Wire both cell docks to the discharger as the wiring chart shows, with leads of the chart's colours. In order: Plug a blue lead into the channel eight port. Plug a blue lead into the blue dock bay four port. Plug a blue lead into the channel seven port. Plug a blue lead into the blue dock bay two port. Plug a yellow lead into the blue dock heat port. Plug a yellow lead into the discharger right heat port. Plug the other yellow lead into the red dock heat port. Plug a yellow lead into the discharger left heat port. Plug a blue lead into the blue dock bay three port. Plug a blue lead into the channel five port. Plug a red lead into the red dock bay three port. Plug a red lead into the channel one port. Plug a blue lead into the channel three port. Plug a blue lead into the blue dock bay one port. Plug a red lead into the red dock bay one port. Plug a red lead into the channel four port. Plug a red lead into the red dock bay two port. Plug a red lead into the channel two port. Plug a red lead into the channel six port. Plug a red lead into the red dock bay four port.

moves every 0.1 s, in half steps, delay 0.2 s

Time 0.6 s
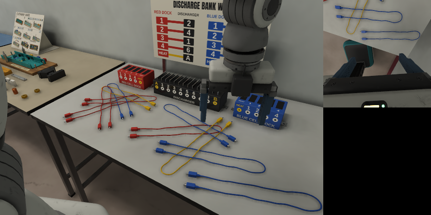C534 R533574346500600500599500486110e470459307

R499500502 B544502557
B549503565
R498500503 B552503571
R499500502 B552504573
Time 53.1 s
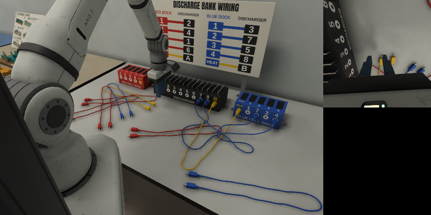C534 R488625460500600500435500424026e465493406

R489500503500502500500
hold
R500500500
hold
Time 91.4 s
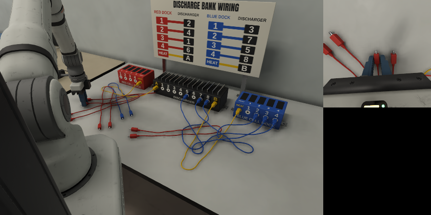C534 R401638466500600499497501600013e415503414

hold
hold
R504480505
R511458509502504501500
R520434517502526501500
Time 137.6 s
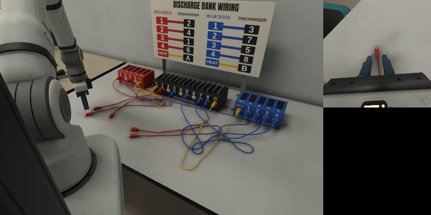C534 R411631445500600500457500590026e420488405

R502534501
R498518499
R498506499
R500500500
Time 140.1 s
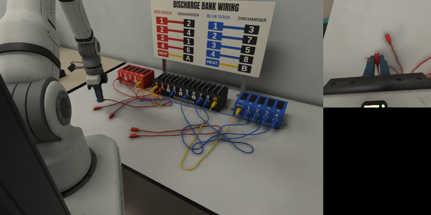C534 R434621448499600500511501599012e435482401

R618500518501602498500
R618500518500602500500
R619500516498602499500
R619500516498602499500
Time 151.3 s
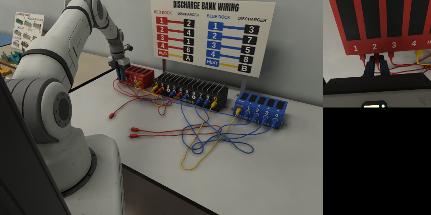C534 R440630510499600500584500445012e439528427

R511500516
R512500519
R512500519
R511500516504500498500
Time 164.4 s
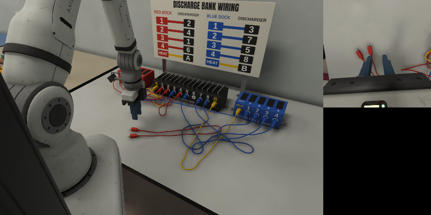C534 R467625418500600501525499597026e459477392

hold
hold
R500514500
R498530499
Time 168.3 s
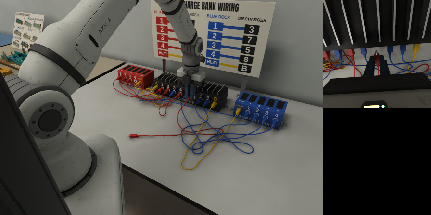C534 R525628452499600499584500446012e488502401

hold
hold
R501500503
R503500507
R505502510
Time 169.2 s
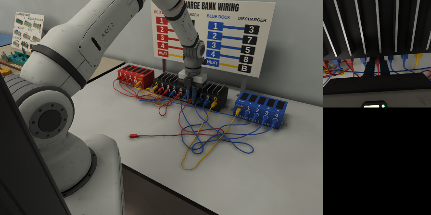C534 R527630454499600499584500446012e489505402

R512498519
hold
hold
R502498504
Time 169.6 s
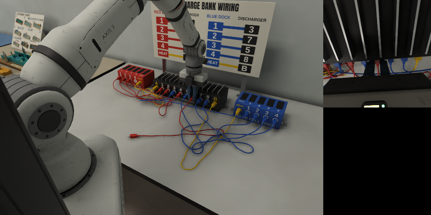C534 R528630456499600498584500446012e489507403

R499498497504500498500
R498498496
hold
R498498496
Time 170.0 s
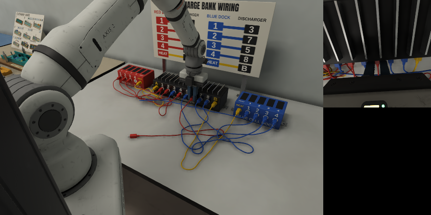C534 R528630456500600500584500446012e489505402

hold
hold
R498498496500500500514
hold
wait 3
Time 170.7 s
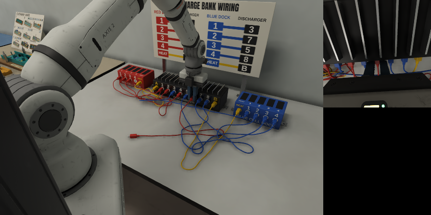C534 R527630456500600500584500446019e489505402

hold
R499490497
R496470495
R486454485500498500500
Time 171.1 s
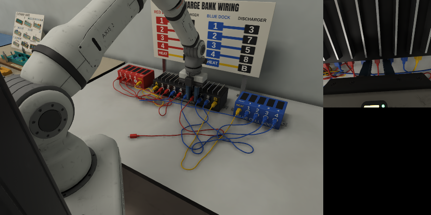C534 R527630456500600500584500446026e489505402

R468448471500492500500
R448462455500472500500
R429484443500442500500
R417502433499414502500
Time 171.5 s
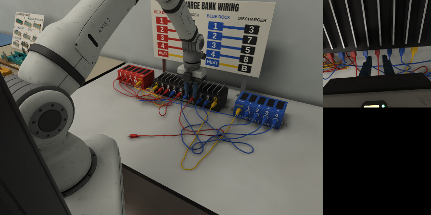C534 R523621452500600500586500449026e484494397

R413508431499400502500
R414508429500396500500
R413510431500394500500
R413510431500392500500
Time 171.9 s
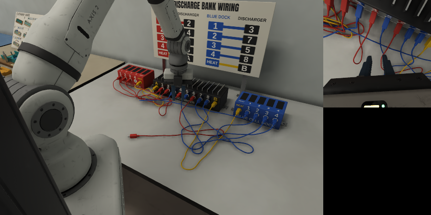C534 R507621438500600500600500507026e477485393

R415510432499392502500
R415508432499394502500
R413508431500394500500
R415508432500400500500
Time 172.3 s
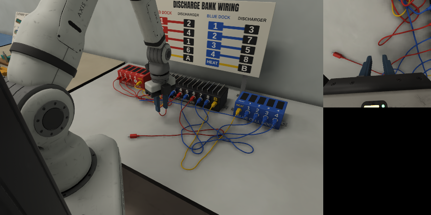C534 R489623424500600500568500573026e469479390

R417508433500410500500
R429508443499432502500
R447506456499462502500
R469504474499486502500
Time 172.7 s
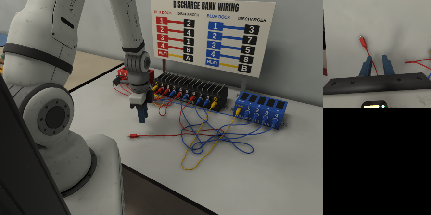C534 R472625411500600500508500600026e462475389

R486502489500496500500
hold
hold
hold
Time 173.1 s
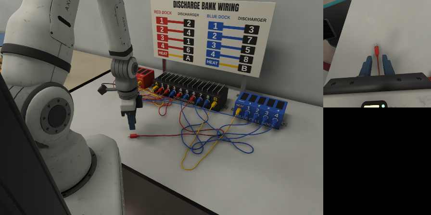C534 R466625406500600500496500600026e460475389

R498514499
R498530499
R497546501
R499554502
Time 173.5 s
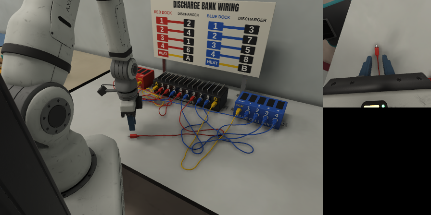C534 R466628406500600500496500600026e461477392

R498548499
R501534498
R501516498
hold
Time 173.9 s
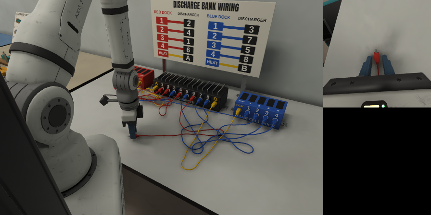C534 R466638406500600500497500600026e463485400

hold
R500500500500500500474
hold
hold
hold
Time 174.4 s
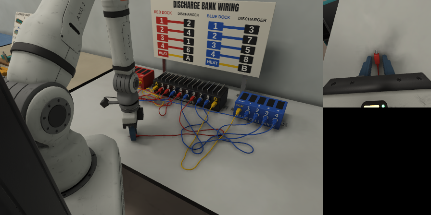C534 R466638406500600500497500600022e464486400

hold
hold
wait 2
R499480506
R497458512500502500500
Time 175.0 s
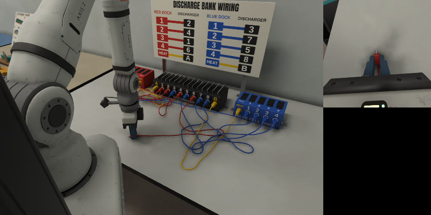C534 R466638406500600500497500600012e464486400

R495434527500510500500
R494424545500524500500
R490434574500550500500
R487456595500572500500
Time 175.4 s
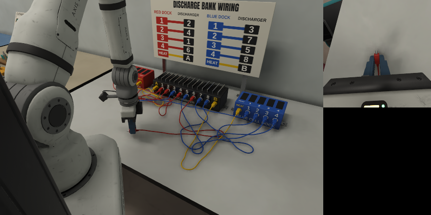C534 R465629410500600500501500600012e459477392

R486480608500584500500
R487494611500586500500
R485498610500588500500
R484500612500588500500
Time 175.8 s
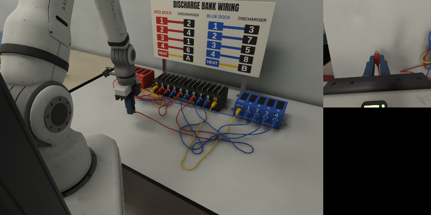C534 R463621429500600500549500587012e453477394

R486500613500588500500
R486500613502588501500
R487498611502588501500
R485498610501588498500
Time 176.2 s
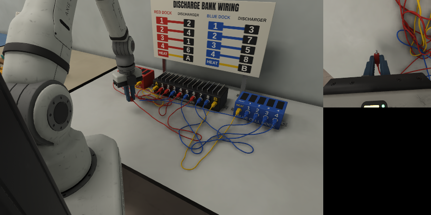C534 R460621452500600499590500543012e450485403

R484498612501588498500
R484500612500586500500
R482502611502578501500
R481506608502566501500
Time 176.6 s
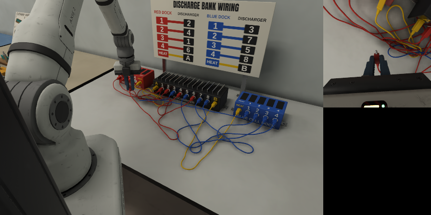C534 R457621474500600499598500483012e448496412

R485518594501542498500
R492532575501520498500
R500540547
R504536524
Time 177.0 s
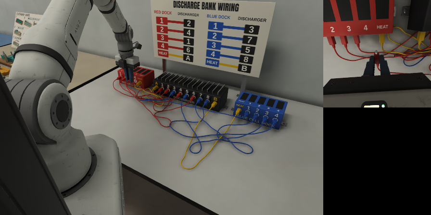C534 R453625496500600499584499446012e446512421

R505522508502500501500
hold
hold
hold
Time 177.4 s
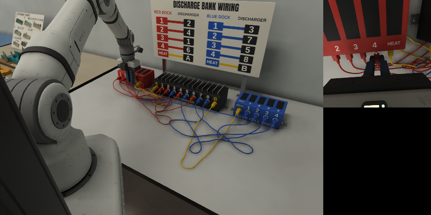C534 R454630499500600500584500445012e446517424

hold
R501498503
R503498507
R505500510
R509500512
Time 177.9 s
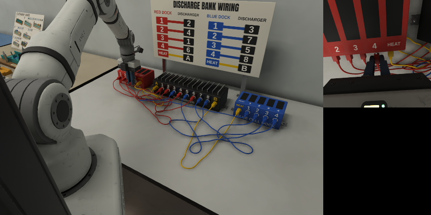C534 R454630500500600500584500445012e447518424

R511500513
R510498515
R511498516
R512498519
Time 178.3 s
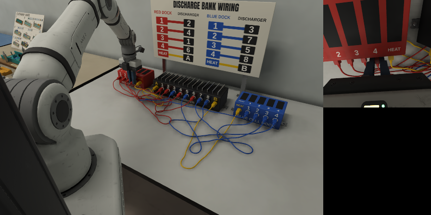C534 R456630502499600499584500445012e447521425

hold
hold
R502498504
R499498497
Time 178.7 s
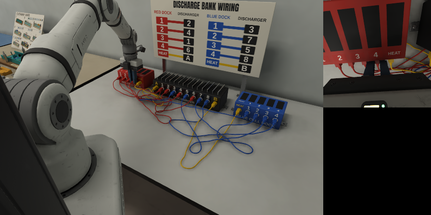C534 R456630503499600498584500445012e448523425

R498498496
hold
hold
R498496496500500500514
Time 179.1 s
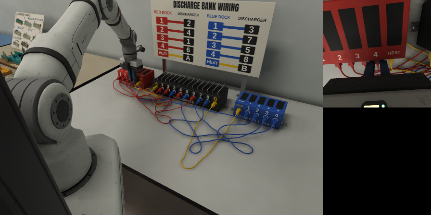C534 R456630503500600500584500445012e448521425

hold
hold
hold
hold
hold
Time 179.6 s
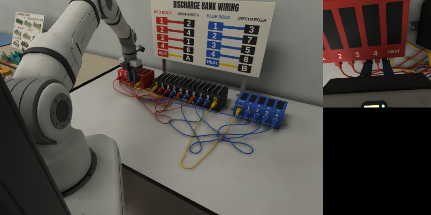C534 R456630503500600500584500445026e447520424

R499498497
R498480496
R492456490
R474432477
R452422464500500500534
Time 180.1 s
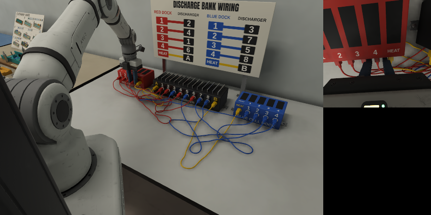C534 R456628502500600500584500445026e447517423

R430428453
R418438446
R413444443
R411444442
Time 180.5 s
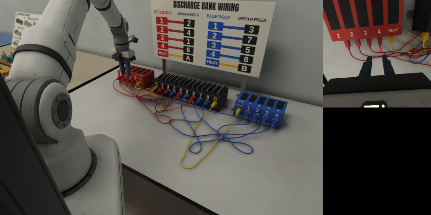C534 R445614495500600501584500445031e440500416

R413446443
R419450449
R436460459
R455472470
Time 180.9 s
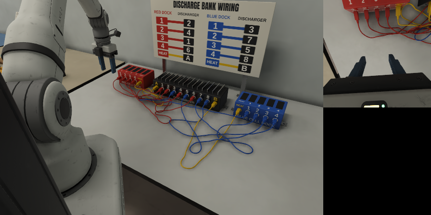C534 R427602483500600501584500445060e431487406

R477484484
hold
hold
hold
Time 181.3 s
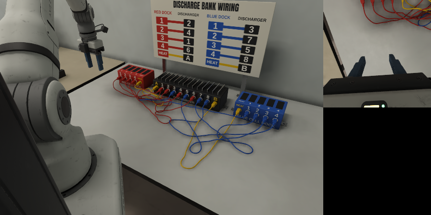C534 R419597478500600500584500445060e428484402

hold
hold
hold
hold
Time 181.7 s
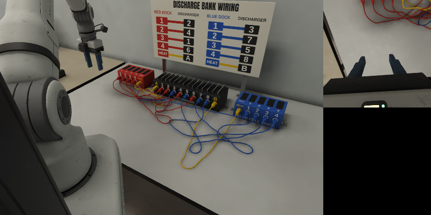C534 R419597478500600500584500445060e428484402

hold
hold
hold
hold
